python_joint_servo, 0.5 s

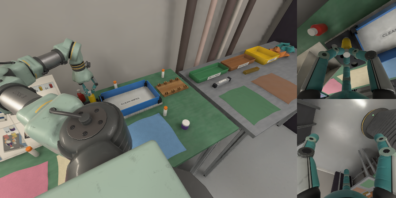R joints 107 7 70 109 24 125 -76, 265 -536 341, 0 0 -100, 0 100 0, 142, tips 0 -82 147, 71 41 147, -71 41 147. L joints 96 130 -98 92 -126 104 -71, 35 711 121, 0 0 -100, 100 -2 0, 13, tips 0 15 146, 12 -7 146, -13 -7 147. Torso joints 429. Base. Head 62 45. Camera 61 74 617, 33 62 -71, 88 -47 0
right.servo_j([1.859, 0.129, 1.224, 1.908, 0.425, 2.185, -1.319])
right.gripper.move(0.142)
right.move_thumb(0.000, -0.082, 0.147)
right.move_index(0.071, 0.041, 0.147)
right.move_middle(-0.071, 0.041, 0.147)
left.servo_j([1.669, 2.265, -1.714, 1.600, -2.200, 1.814, -1.244])
left.gripper.move(0.013)
left.move_thumb(0.000, 0.015, 0.146)
left.move_index(0.012, -0.007, 0.146)
left.move_middle(-0.013, -0.007, 0.147)
torso.move(0.429)
base.move(0.000, 0.000, 0.000)
head.move(1.081, 0.784)

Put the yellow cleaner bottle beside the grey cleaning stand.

left.servo_j([1.709, 2.267, -1.748, 1.594, -2.223, 1.808, -1.246])
left.gripper.move(0.000)
left.move_thumb(0.000, 0.003, 0.140)
left.move_index(-0.003, 0.001, 0.137)
left.move_middle(0.003, 0.002, 0.137)
